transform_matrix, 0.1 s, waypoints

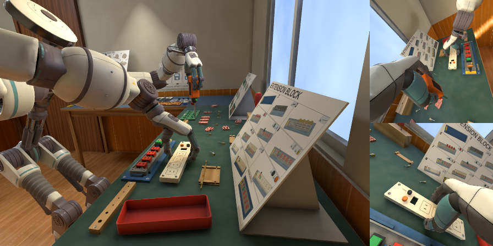R 741 -53 27, -2 -1 -100, 99 11 -3, 52, tips 22 22 153, 30 94 154, 6 94 154. L 703 289 240, -1 0 -100, -64 77 1, 36, tips 22 -29 153, 30 -85 154, 6 -86 154. Base. Camera 975 -629 329, -32 90 -28, 95 32 -6
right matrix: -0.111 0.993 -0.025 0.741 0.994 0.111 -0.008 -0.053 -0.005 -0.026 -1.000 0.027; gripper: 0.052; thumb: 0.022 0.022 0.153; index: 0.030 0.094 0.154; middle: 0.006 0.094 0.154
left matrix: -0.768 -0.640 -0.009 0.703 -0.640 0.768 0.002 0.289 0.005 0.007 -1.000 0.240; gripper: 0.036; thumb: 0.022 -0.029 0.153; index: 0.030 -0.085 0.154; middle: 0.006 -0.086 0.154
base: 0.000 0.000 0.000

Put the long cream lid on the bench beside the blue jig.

right matrix: -0.112 0.994 -0.011 0.741 0.994 0.112 -0.007 -0.053 -0.005 -0.011 -1.000 0.021; gripper: 0.037; thumb: 0.024 0.052 0.146; index: 0.030 0.073 0.150; middle: 0.006 0.083 0.151
left matrix: -0.764 -0.645 -0.006 0.703 -0.645 0.764 0.002 0.288 0.004 0.006 -1.000 0.242; gripper: 0.022; thumb: 0.024 -0.059 0.145; index: 0.029 -0.066 0.149; middle: 0.007 -0.074 0.150
